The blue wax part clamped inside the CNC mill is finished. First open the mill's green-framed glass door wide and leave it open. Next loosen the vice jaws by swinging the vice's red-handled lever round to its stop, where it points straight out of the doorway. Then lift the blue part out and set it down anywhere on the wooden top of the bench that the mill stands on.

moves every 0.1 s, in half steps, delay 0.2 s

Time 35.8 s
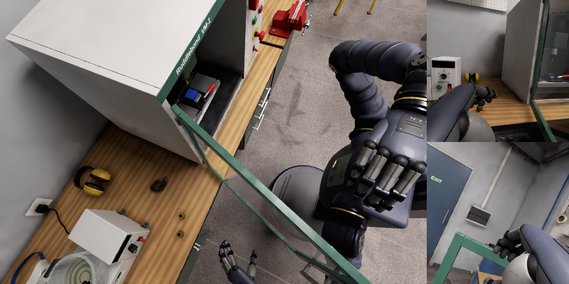C569 R560597258476574437445436446040t515519624i521574625m504574626r487575622l472577609e586633360 L502710224498560580586541472096t515512623i521394624m504394625r487393622l472396602e585740166

R500484500e498480504 L500484500e503482503
hold
hold
hold
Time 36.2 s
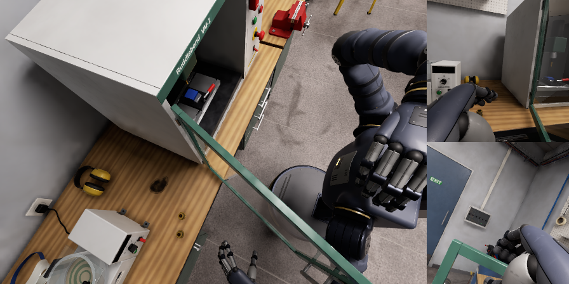C569 R561591258476574437445436446040t515519624i521574625m504574626r487575622l472577609e585626361 L502703224498560580586542472096t515512623i521394624m504394625r487393622l472396602e585734166

R501498502
hold
L501498502 E500501
E505518
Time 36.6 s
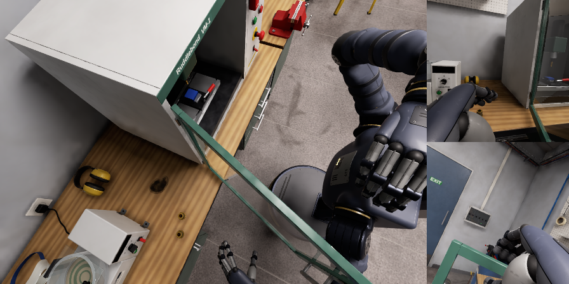C569 R560591258476574437445436446040t515519624i521574625m504574626r487575622l472577609e585626361 L502703224498560580586542472096t515512623i521394624m504394625r487393622l472396602e585734167

E512547
E521580
E526599
E526599
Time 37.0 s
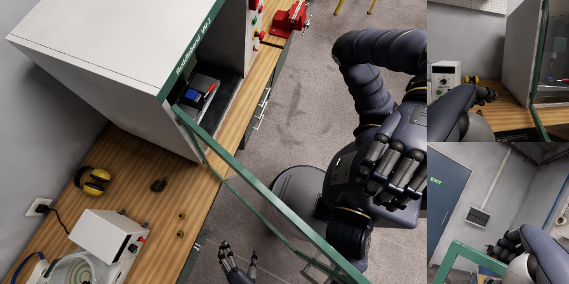C569 R561590258476574437445436446040t515519624i521574625m504574626r487575622l472577609e585626361 L502703224498560580586542472096t515512623i521394624m504394625r487393622l472396602e585734167

E520577
hold
hold
hold
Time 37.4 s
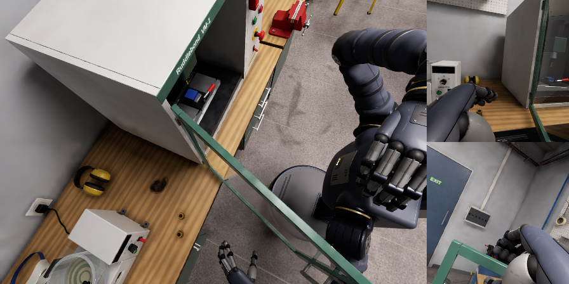C569 R561590258476574437445436446040t515519624i521574625m504574626r487575622l472577609e585626361 L502703224498560580586542472096t515512623i521394624m504394625r487393622l472396602e585734167

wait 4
Ri500501501
Rt500494501i499508502m500493497r500496498l500499500
Rt500483502i497519502m500478480r501478487l502487497
Rt500474500i495525499m501470460r502466467l505470484
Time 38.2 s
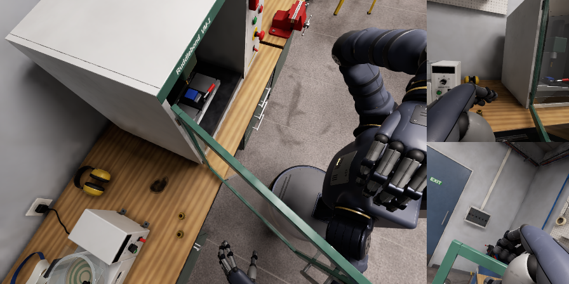C569 R561590258476574437445436446040t515519624i521575625m504574626r487575622l472577609e585626361 L502703224498560580586542472096t515512623i521394624m504394625r487393622l472396602e585734166

Rt500475498i495523497m502480460r502473456l507464462
Rt500484497m502492470r502487459l505476457
Rm501498488r501497480l501492468
Rm500499494r500500494l500500486
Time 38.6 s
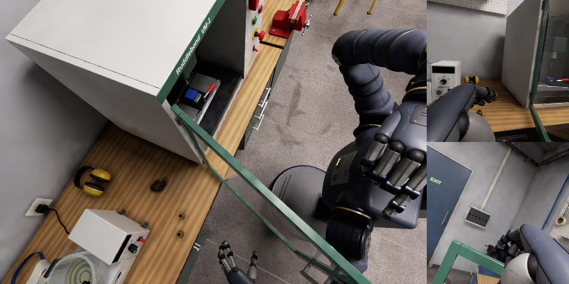C569 R561590258476574437445436446057t515499626i517597626m505547596r489546599l476554600e585626361 L502703224498560580586542472096t515512623i521394624m504394625r487393622l472396602e585734166

Rm500500497r500500498l500501496
R495504508499502498500t500507501i500493501r500501496l500501498
R485516521498508494500t500511501i500488501
R472530542496516491500t500513501i500488501
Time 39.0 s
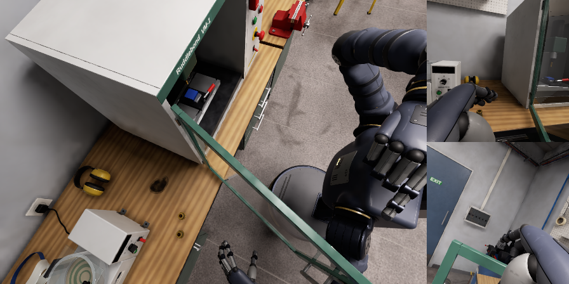C569 R561590258476574437445436446071t515488623i515604624m506543575r490540570l479538561e585626361 L502703224498560580586542472096t515512623i521394624m504394625r487393622l472396602e585734166

R461544561493524486500t500512500
R453554574491528482500t500505500i500499499
R449558576491528482500t500504500i500497500
R448558574492528484500t500504500i500499500
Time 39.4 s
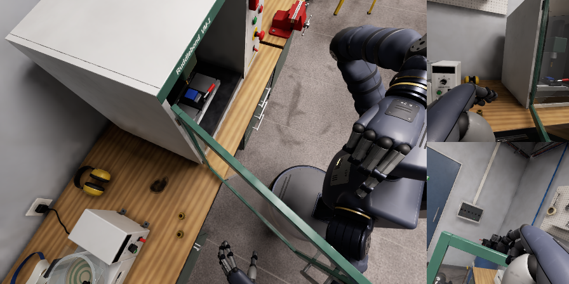C569 R556595264475574437438438452052t515500624i515591626m506544574r490540566l478539560e586629369 L502703224498560580586542472096t515512623i521394624m504394625r487393622l472396602e585734166

R450556573494528483500t500512500i500491500m500500498r500500498l501500498
R450556573492530481500t500502500i500499500m500500499r500500499l501500500
R450556573492530481500t500498500m500500501r500500501
R451556575492528481500m500500501r500500501l500500501
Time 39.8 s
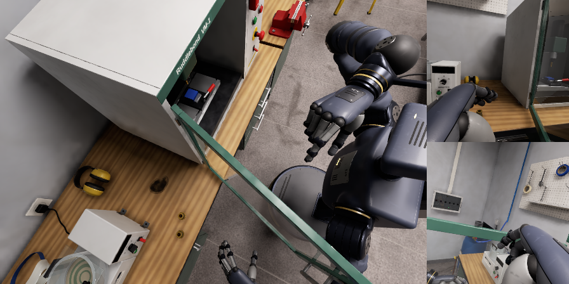C569 R544609282471573438421445473042t515508624i515588626m506544574r490540566l479539559e589636383 L502703224498560580586542472096t515512623i521394624m504394625r487393622l472396602e585734166

R451556575492528481500
R448558574491530482500
R450556573492530484500
R450556573494528483500
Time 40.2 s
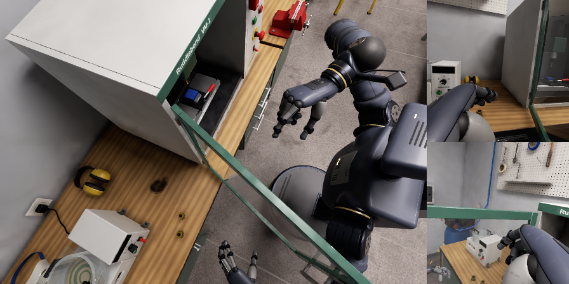C569 R533621298468573440410456495044t515507624i515588626m506544574r490540566l479539560e592643392 L502703224498560580586542472096t515512623i521394624m504394625r487393622l472396602e585734166

R450556573492528481500e516522525
R450556573492530481500
R450556573492530484500
R450556573492528484500
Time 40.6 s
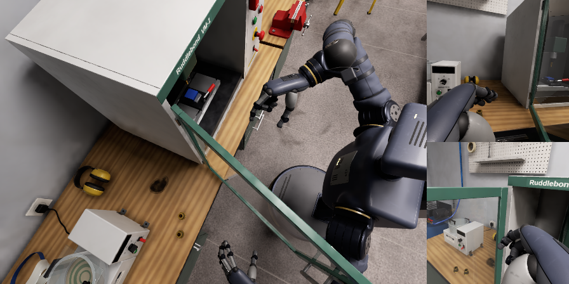C569 R524632312465574442407467514044t515506624i515588626m506544574r490540566l479539560e595649398 L502703224498560580586542472096t515512623i521394624m504394625r487393622l472396602e585734166

R450556573492528481500
R451558575494530483500
R453558574496530483500
R454558573497528485500
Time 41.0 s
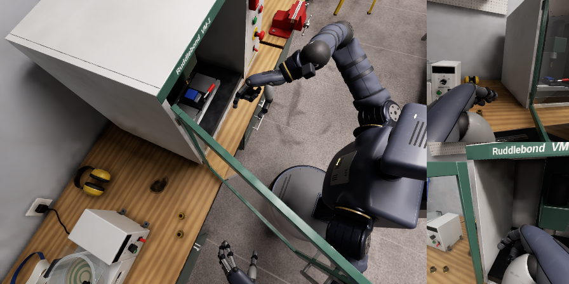C569 R511645330463575445409483538044t515506624i515588626m506544574r490540566l479539560e596654402 L502703224498560580586542472096t515512623i521394624m504394625r487393622l472396602e585734166

R454558573500526486500
R456562572502526484500
R457562573503526486500
R459564572504526488500
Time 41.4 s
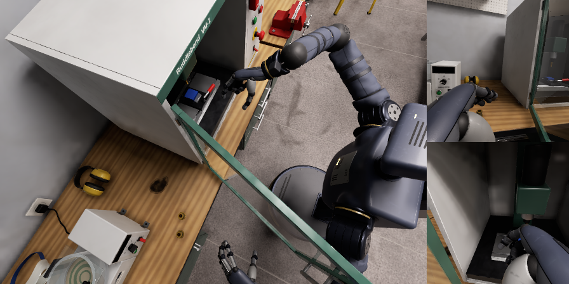C569 R501658346461578452418494556044t515506624i515588626m506544574r490540566l479539560e595658404 L502703224498560580586542472096t515512623i521394624m504394625r487393622l472396602e585734166

R460564571507526488500
R460562571507524488500
R459562572506524487500
R459564572506526487500
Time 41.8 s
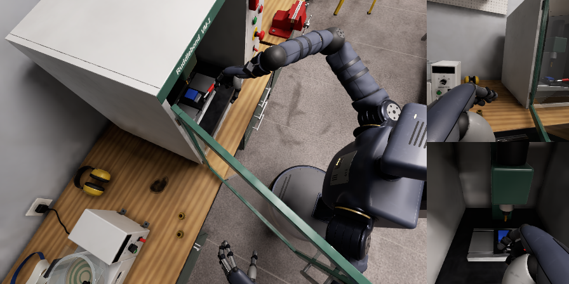C569 R492672362461583461429500571044t515506624i515588626m506544574r490540566l479539560e593662404 L502703224498560580586542472096t515512623i521394624m504394625r487393622l472396602e585734166

R458564571506526487500
R458562571507524488500
R459564572507524488500
R463556565507522488500
